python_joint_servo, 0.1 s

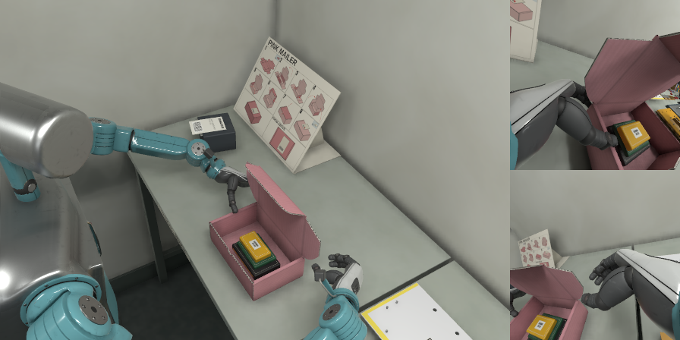R joints 42 40 -23 85 89 -53 30, 593 -200 158, -3 88 -47, 100 0 -7, 30, tips 15 24 124, 21 69 125, 4 69 125. L joints 58 42 -68 75 126 -32 14, 569 116 68, -19 -90 -38, -97 12 22, 75, tips 19 -1 125, 21 -91 126, 4 -91 125. Torso joints 294. Base. Camera 124 -707 1037, 37 65 -66, 87 -49 0
right.servo_j([0.736, 0.695, -0.396, 1.480, 1.558, -0.933, 0.518])
right.gripper.move(0.030)
right.move_thumb(0.015, 0.024, 0.124)
right.move_index(0.021, 0.069, 0.125)
right.move_middle(0.004, 0.069, 0.125)
left.servo_j([1.012, 0.741, -1.188, 1.316, 2.196, -0.557, 0.239])
left.gripper.move(0.075)
left.move_thumb(0.019, -0.001, 0.125)
left.move_index(0.021, -0.091, 0.126)
left.move_middle(0.004, -0.091, 0.125)
torso.move(0.294)
base.move(0.000, 0.000, 0.000)

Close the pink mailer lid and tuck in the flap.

right.servo_j([0.760, 0.647, -0.414, 1.458, 1.536, -0.912, 0.443])
right.move_index(0.021, 0.070, 0.125)
left.servo_j([0.980, 0.732, -1.173, 1.307, 2.192, -0.543, 0.178])
left.gripper.move(0.060)
left.move_thumb(-0.010, -0.013, 0.121)
left.move_index(0.021, -0.092, 0.126)
left.move_middle(0.005, -0.091, 0.125)
